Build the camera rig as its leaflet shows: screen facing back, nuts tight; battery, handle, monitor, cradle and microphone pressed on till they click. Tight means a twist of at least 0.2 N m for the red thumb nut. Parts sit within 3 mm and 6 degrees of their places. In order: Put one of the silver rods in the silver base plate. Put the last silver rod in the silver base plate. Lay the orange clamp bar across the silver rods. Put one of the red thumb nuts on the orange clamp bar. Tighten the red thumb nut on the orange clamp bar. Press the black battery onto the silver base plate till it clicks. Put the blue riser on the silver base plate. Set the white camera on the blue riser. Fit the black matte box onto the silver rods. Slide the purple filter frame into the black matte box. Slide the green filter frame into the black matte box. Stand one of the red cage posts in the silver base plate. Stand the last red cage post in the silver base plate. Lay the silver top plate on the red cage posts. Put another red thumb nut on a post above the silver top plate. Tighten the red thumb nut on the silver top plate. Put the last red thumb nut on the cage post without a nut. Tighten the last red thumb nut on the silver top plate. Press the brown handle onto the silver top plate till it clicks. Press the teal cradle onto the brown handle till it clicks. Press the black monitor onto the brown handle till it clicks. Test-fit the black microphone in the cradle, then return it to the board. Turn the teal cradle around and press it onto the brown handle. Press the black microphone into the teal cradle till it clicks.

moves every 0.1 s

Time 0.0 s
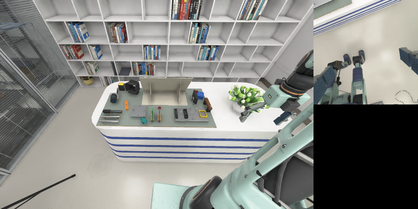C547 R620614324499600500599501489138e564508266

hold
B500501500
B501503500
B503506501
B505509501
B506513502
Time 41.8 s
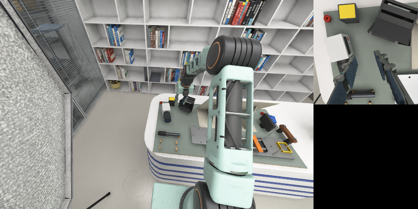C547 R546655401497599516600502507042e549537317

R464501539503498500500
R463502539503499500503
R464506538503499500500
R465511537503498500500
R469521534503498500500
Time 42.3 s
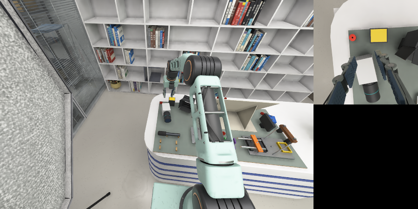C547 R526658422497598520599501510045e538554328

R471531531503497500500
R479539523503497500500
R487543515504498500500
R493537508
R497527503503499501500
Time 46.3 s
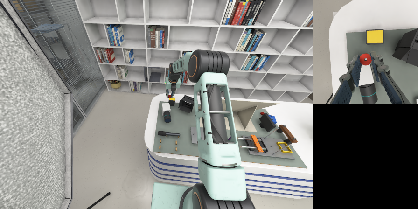C547 R533656416497596526600501509024e542544323

R536498461499502500500
R536500460499502500500
R536500460499502500500
R537500461
R538500462498502500500
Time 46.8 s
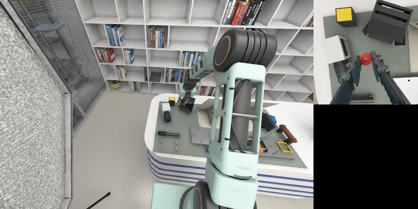C547 R553656394498596526600501505024e553530310

R539500464
R540500464499502500500
R541500466
R543500467499502500500
R544500468
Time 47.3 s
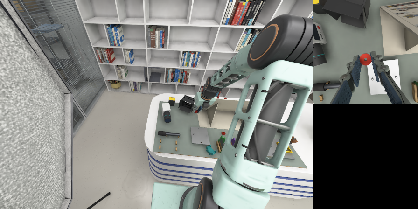C546 R575656375499597525600501502024e565524299

R545500469500502499500
R545501471
R546500473500502500500
R547500474499502500500
R549500474499502500500
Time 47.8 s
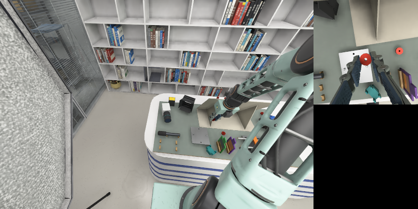C546 R600655359500597525600500499024e578522288

R549500477500502500500
R549500479500502500500
R549501480
R550500481500502499500
R551500481
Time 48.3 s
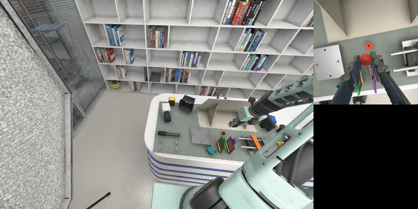C547 R626656347500597525600501496024e591526279

R552500481500502499500
R550502481500502500500
R551505481500502499500
R550510482500502499500
R546517483500502499500
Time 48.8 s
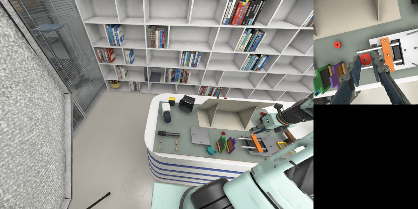C546 R654658337501597525600501492024e604535273

R538526486500502499500
R528533490500503499500
R516530494
R506521497
R501511499
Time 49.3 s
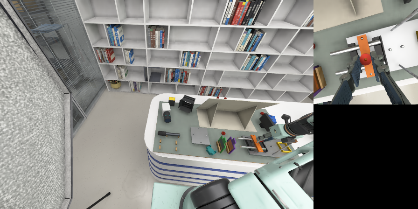C547 R667672332502597525599500489024e614547273

hold
hold
hold
hold
R500502500
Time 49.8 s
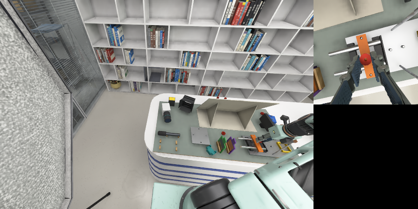C547 R667673332503597525599500489024e614548273

R499504501
R499506501501500500500
R500506500
R500506499
R500505500
